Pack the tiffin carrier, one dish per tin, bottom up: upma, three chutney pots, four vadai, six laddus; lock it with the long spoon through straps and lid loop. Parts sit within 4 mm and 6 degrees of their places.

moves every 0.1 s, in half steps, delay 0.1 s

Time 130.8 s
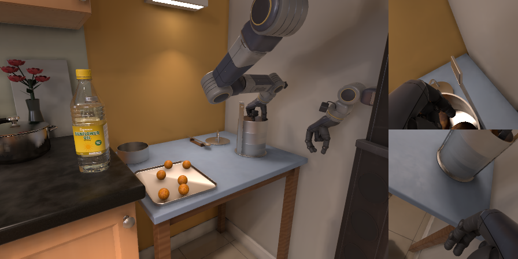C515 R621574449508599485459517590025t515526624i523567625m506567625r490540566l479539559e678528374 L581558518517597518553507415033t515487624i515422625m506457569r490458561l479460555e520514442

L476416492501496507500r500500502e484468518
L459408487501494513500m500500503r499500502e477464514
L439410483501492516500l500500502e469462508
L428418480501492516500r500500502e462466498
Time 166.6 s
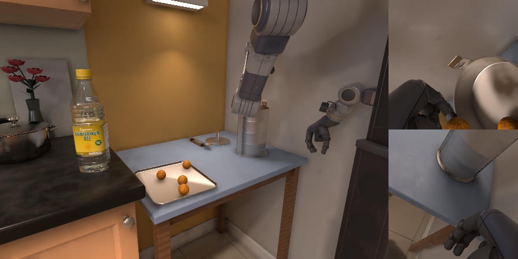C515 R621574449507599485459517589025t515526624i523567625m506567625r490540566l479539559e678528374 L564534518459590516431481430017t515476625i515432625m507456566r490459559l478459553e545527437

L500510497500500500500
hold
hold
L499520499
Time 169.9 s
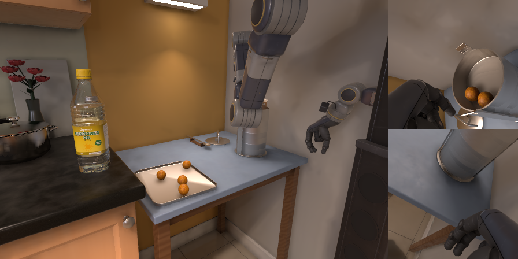C515 R621574449507599485459517589025t515526624i523567625m506567625r490540566l479539559e678528374 L549525494476596513444497417033t515487625i515421625m507457574r490459565l479461559e542535422

L424542424497482486500m500500501
L424546426499482487500
L426548426497482489500
L429548427496480487500
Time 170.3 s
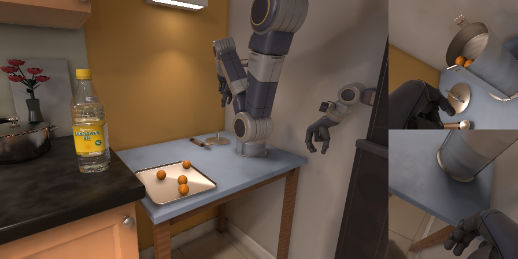C515 R621574449508599485459517589025t515526624i523567625m506567625r490540566l479539559e678528374 L533533478485598510456503410033t515487625i515421625m507457574r490460566l479461559e545540404

L433550425495480489500
L436552422495480489500
L441552421493482490500
L444552418490482490500
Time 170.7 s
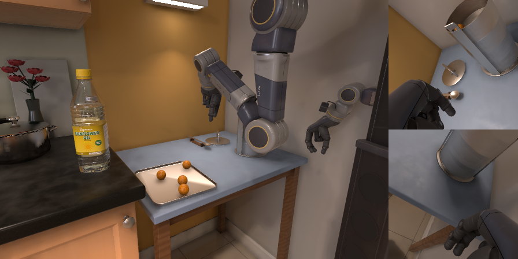C515 R621574449508599485459517589025t515526624i523567625m506567625r490540566l479539559e678528374 L518545461494600506470504405033t515487625i515421625m507457575r490460566l479461559e551542392

L448554417490480490500
L451556417490480490500
L453556414487482490500
L456556414486482488500
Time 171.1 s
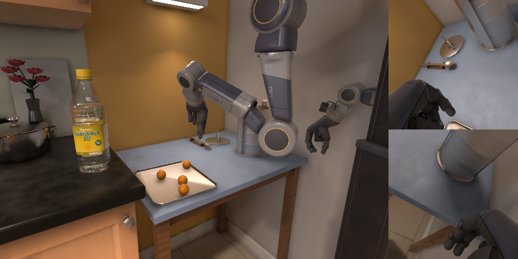C515 R621574449508599485459517590025t515526624i523567625m506567625r490540566l479539559e678528374 L507557443502600499484499401033t515487625i515421625m507457575r490460566l479461559e557541387

L458558416486482488500
L458562419486482488500
L459566423485482490500
L464568431486484491500
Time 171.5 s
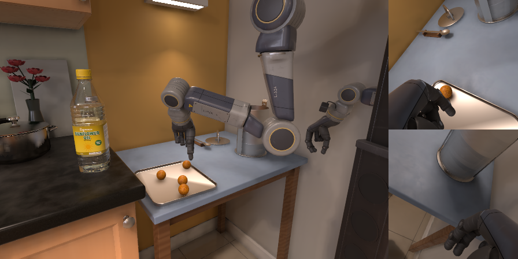C515 R621574449508599485459517590025t515526624i523567625m506567625r490540566l479539559e678528374 L497570424512599490497490401033t515487625i515421625m507457575r490460566l479461559e557541390

L477560453489488491500
L489546474492492494500
L495526489496496499500
hold
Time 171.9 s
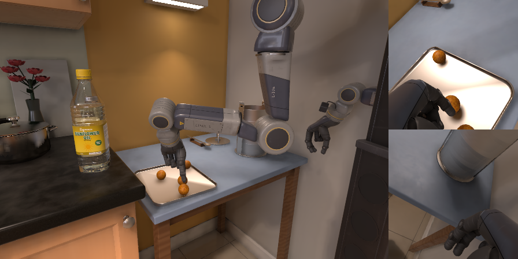C515 R620574449508599485459517590025t515526624i523567625m506567625r490540566l479539559e678528374 L492583413520597483506482402033t515487625i515421625m507457575r490460566l479461559e554541393

hold
hold
hold
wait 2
L501500501
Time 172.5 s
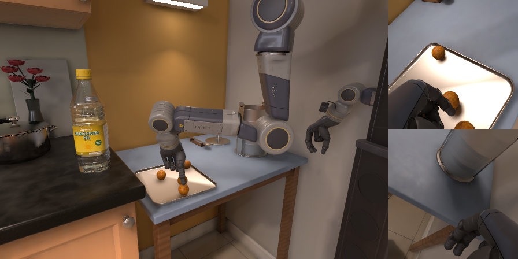C515 R621574449508599485459517590025t515526624i523567625m506567625r490540566l479539559e678528374 L492584413520596483506481402033t515487625i515421625m507457575r490460566l479461559e554541393

hold
hold
hold
L500524500t500495499i500505500
L500548500499500499500
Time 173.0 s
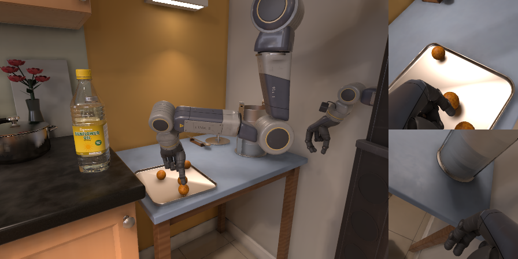C515 R621574449508599485459517590025t515526624i523567625m506567625r490540566l479539559e678528374 L492584413520596483506481402033t515487625i515421625m507457575r490460566l479461559e554541393

L501548499t500495500i500505500
L500534500t500496500i500505500
L501516499t500496500i500505500
L501504499t500496500i500505500
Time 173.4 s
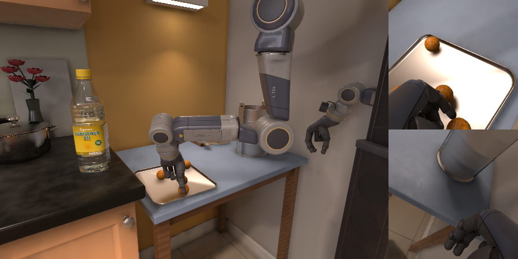C515 R620574449508599485459517590025t515526624i523567625m506567625r490540566l479539559e678528374 L492594413521596482506481402024t515481624i515427625m507457575r490460566l479461559e554541392

Lt500496500i500505500
Lt500496500i500505500
Lt500498500i500502500
Lt500495499i501505499m500500497r500500498l500499498
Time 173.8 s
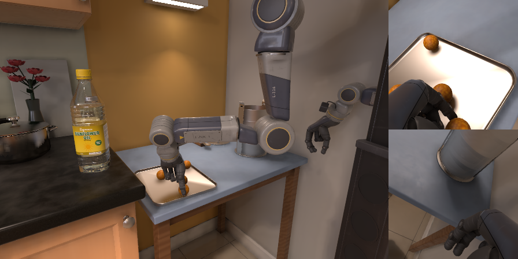C515 R621574449508599485459517590025t515526624i523567625m506567625r490540566l479539559e678528374 L492594413521596482506481402019t515478624i515431626m507457575r490460566l479461559e554541392

Lr500500497l501500497
L501496499t500493499i501507499m500500497l501500497
L501486499m500500497r500500497l501500498
L503470500503502500500m500500497r500500497l500499498
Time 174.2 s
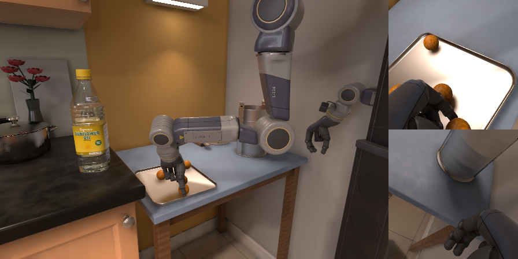C515 R620574449508599485459517590025t515526624i523567625m506567625r490540566l479539559e678528374 L492594413521596482506481402018t515477624i515432626m507457572r490460563l479461557e554541392

L508450506507508502500m500500497
L518434513511514500500
L538428528514518500500m500500498r500499498l500499499
L554430542517522500500
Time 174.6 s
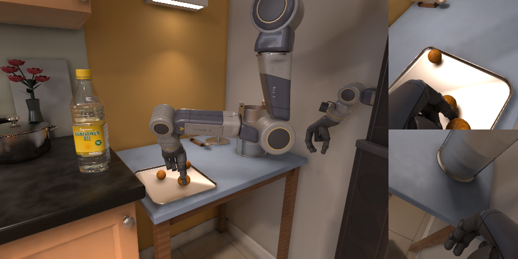C515 R620574449508599485459517590025t515526624i523567625m506567625r490540566l479539559e678528374 L493584415519597486501485401017t515477624i515433626m507457568r490460561l479460555e555541392

L568438554517524497500
L574450559517524495500
L578458561516524496500
L580462559514524497500
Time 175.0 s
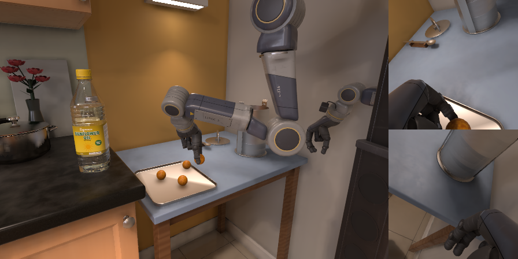C515 R621574449508599485459517590025t515526624i523567625m506567625r490540566l479539559e678528374 L507571426518598495484498401017t515477624i515433626m507457567r490459559l479459554e560541387

L582466560513524496500
L582470560510524496500
L584472558507524496500
L587472558507524496500
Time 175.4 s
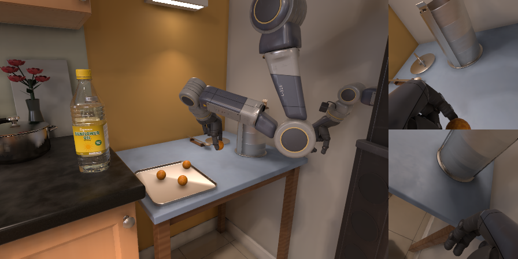C515 R621574449508599485459517590025t515526624i523567625m506567625r490540566l479539559e678528374 L525563440519598500465506406017t515477624i515433626m507457567r490459559l479459554e564539380

L587472558504526496500
L587474558501526499500t501493499m500499499r499499499
L585472560500526500500
L584470561499528501500
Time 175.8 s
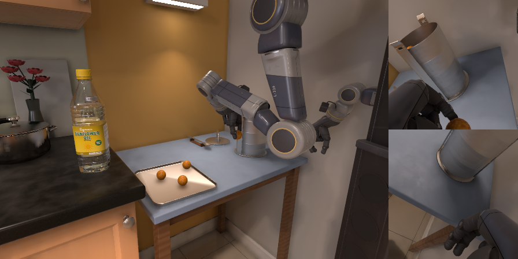C515 R621574449508599485459517590025t515526624i523567625m506567625r490540566l479539559e678528374 L544557453521598498448509415017t515477624i515433626m507456567r490459559l479459554e560540379

L579468565496528504500
L575464569494528506500
L568458573494528506500
L561452578493528507500e450482624
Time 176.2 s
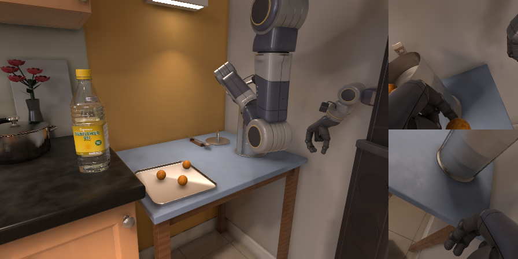C515 R621574449508599485459517590025t515526624i523567625m506567625r490540566l479539559e678528374 L562550467517598490431505428018t515477625i515432626m507456566r490458559l478459554e549542393

L547446580493528510500
L531442581493528513500
L520438584493530513500
L508442584493528513500
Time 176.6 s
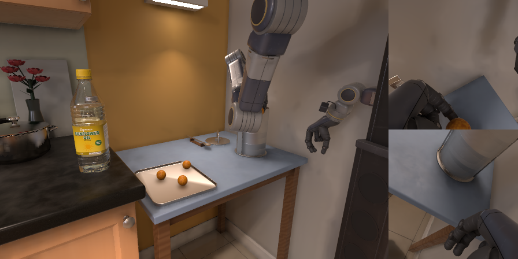C515 R621574449508599485459517590025t515526624i523567625m506567625r490540566l479539559e678528374 L572539485506598481417494445018t515477625i515432626m507456566r490458559l478459554e540534423

L503464572494522511500
L502490557496518510500
L502516534498516507500
L501530516500512506500
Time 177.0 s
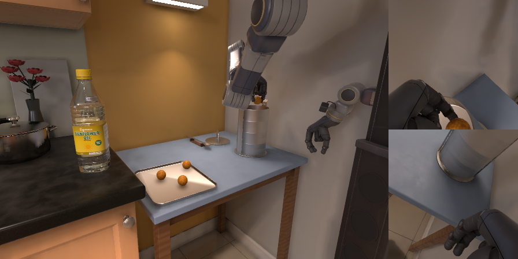C515 R621574449508599485459517590025t515526624i523567625m506567625r490540566l479539559e678528374 L573532501493597475409484462018t515477625i515432626m507456566r490458559l478459554e538519444

L499522504501506504500
hold
L500500497
hold
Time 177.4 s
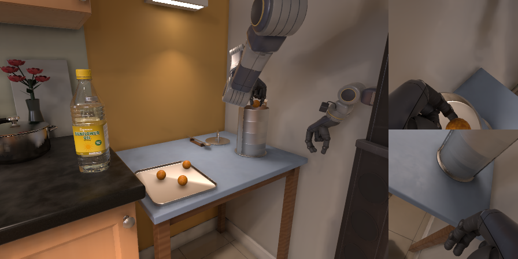C515 R621574449508599485459517589025t515526624i523567625m506567625r490540566l479539559e678528374 L573536503489596476407481467018t515477625i515432626m507456566r490458559l478459554e539518445

hold
Lt502494499i500506498
hold
hold
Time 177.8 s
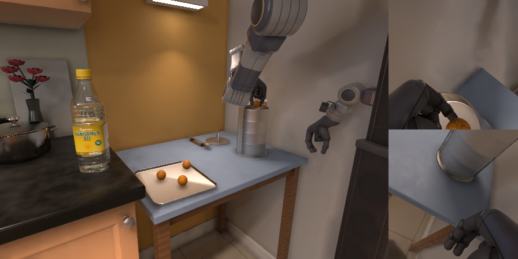C515 R621574449508599485459517589025t515526624i523567625m506567625r490540566l479539559e678528374 L573536503489596476408481467018t516477625i515433625m507456566r490458559l478459554e539518445

hold
L501522496
L504546496
L501554496t499494499
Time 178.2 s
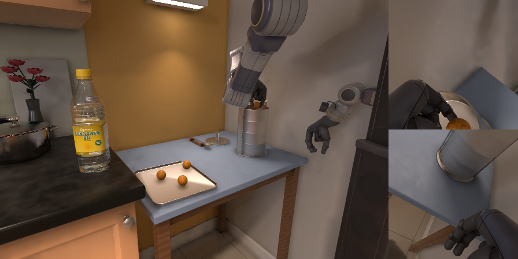C515 R621574449508599485459517590025t515526624i523567625m506567625r490540566l479539559e678528374 L573539503489596476408481467018t517477625i515433625m507456566r490458559l478459554e539519444

L500552497
L500540497500500500500
L500524497
L500512497
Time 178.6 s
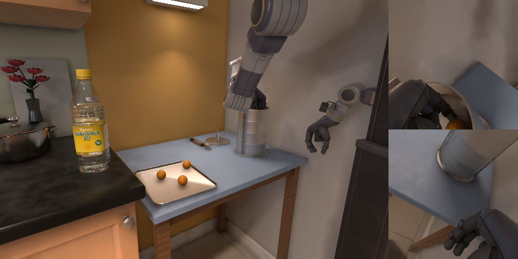C515 R621574449508599485459517590025t515526624i523567625m506567625r490540566l479539559e678528374 L574549503489596476407481467018t516477625i515433625m507456566r490458559l478459554e539522441

hold
hold
hold
Lt500497500i501503500
L500498497t500499500i500501500
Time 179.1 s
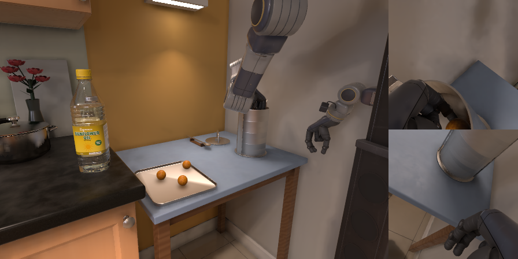C515 R621574449508599485459517590025t515526624i523567625m506567625r490540566l479539559e678528374 L574551503489596476407481467018t516477625i515433625m507456566r490458559l478459554e539523440

Lt500501500i500498500
L500496497t500503500i500497500
L500474497t500504500i500496500
L500450497t500507500i500492500m500500502r500500502l500501501
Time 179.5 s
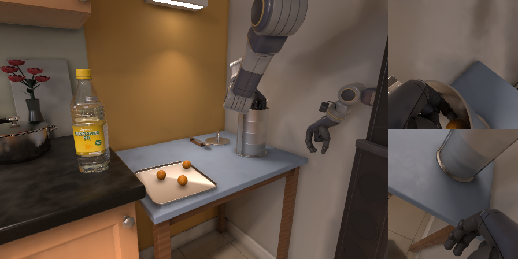C515 R621574449508599485459517589025t515526624i523567625m506567625r490540566l479539559e678528374 L574550503489596476407481467021t516479625i515431625m507456566r490458559l478459554e539523440

L499434496499500501500i500492500m500501505l500502503
L495428491497500503500m499500506
L478428477497500506500i500497500m499501505r500500502l501501503
L460436461497498506500m500500503r500500502l501501502e460486505
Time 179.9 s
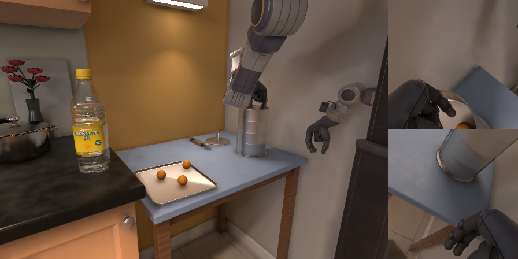C515 R621574449508599485459517590025t515526624i523567625m506567625r490540566l479539559e678528374 L573537502488596475408480467031t515485625i515422625m507456570r490458561l478461556e539519444

L437454447496492504500m500500502r500500502l501500502e425494483
L421476432494484503500r500500502e400498460
L415496426493482501500r500500502l500500501e398504440
L417510425492482500500l500500501e411508428
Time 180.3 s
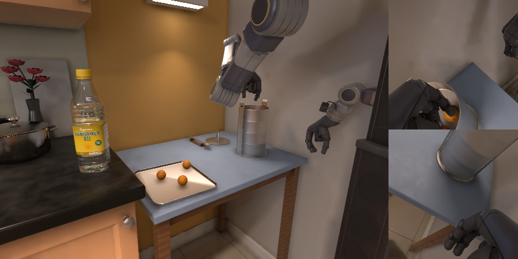C515 R621574449507599485459517589025t515526624i523567625m506567625r490540566l479539559e678528374 L561527491486595472411476462032t516486625i515421625m506456574r490458563l479461558e525518440

L416516428492480500500t499500500e427510421
L416520431492480500500r500501501e439510414
L415528435494482500500e452512413
L415536440496482499500r500501501e458508410
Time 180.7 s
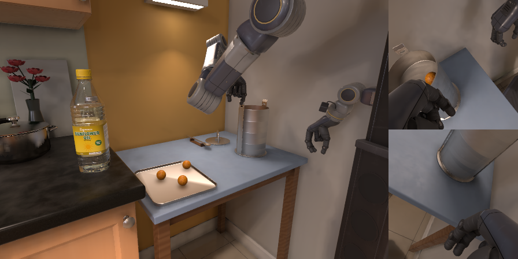C515 R621574449508599485459517589025t515526624i523567625m506567625r490540566l479539559e678528374 L542530475490593465417473451032t515486625i515421625m506456574r490459565l478461559e508520423

L415546452494480497500e469508413
L416556459494480497500e492514422
L422564456497480497500
L427566451497480497500
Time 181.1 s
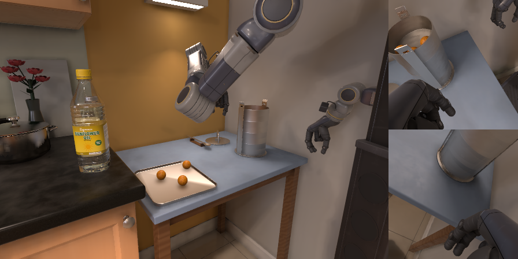C515 R620574449508599485459517590025t515526624i523567625m506567625r490540566l479539559e678528374 L523540464498592461425473440032t515486625i515421625m506456574r490460565l478461559e502523404

L433562442499480496500
L435560435500480494500
L438560430500480494500
L442560425500478494500
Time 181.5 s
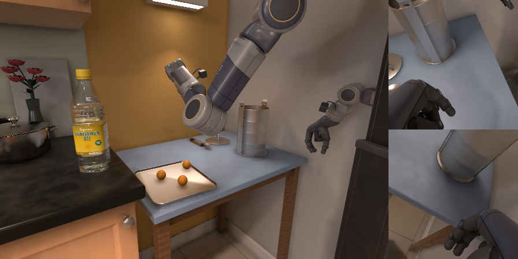C515 R620574449508599485459517589025t515526624i523567625m506567625r490540566l479539559e678528374 L508555452508592461434476429032t515486625i515421625m506456574r490460566l478461559e509529390

L445562425501478496500e536516454
L448564431501478496500e532510461
L453572437503478494500e529508472
L460576447503480494500
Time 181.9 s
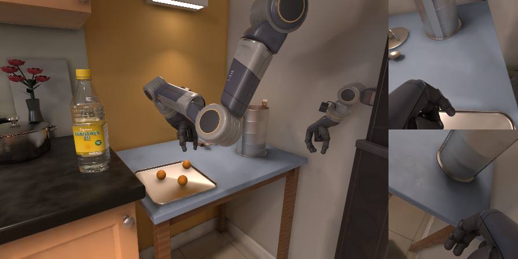C515 R620574449508599485459517590025t515526624i523567625m506567625r490540566l479539559e678528374 L496569437519591464446479419032t515486625i515421625m506456574r490460566l478461559e517533379

L475566466501484496500
L490548484501490499500
L499526496
L501508499500498500500
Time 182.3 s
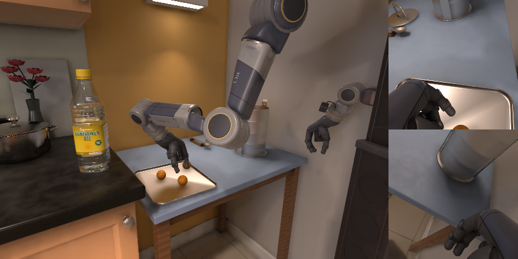C515 R620574449508599485459517590025t515526624i523567625m506567625r490540566l479539559e678528374 L490583429527591468456483412032t515486625i515421625m506456574r490460566l478461559e521534377

hold
hold
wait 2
L503498500
hold
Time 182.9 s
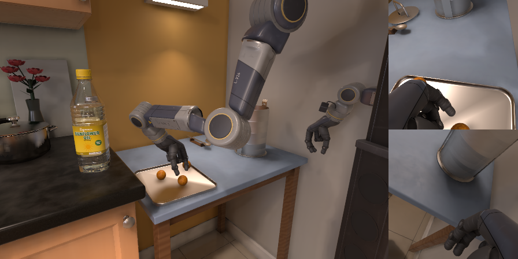C515 R620574449508599485459517590025t515526624i523567625m506567625r490540566l479539559e678528374 L490584429527591469456483412032t515486625i515421625m506456574r490460566l478461559e522534377

hold
hold
L501524501501500501500t500495500i500505500
L501546501
L500546500t500494500i500505500
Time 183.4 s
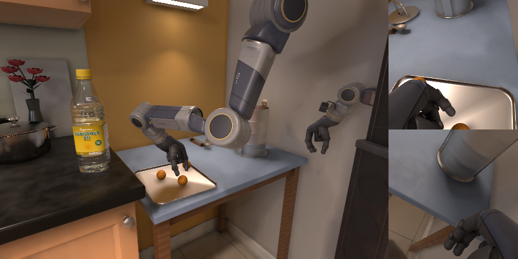C515 R620574449508599485459517590025t515526624i523567625m506567625r490540566l479539559e678528374 L490587429527591469457483412031t515485625i515422625m506456574r490460566l478461559e522534378

L500534500t500495500i500505500
L500518500t500495500i500505500
L501504499t500495500i500505500
Lt500494500i500506500
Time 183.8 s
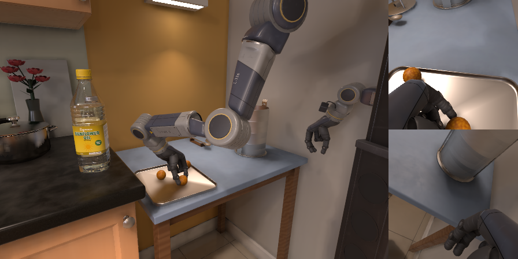C515 R620574449508599485459517590025t515526624i523567625m506567625r490540566l479539559e678528374 L490595429527591469456483412021t515478625i515428626m506456574r490460566l478461559e522535379

Lt500498500i500501500
Lt501495499i501505499m500500499r500500499
Lt501494498i501506498m500500497r500500497l501499498
Lt501492498i501508498
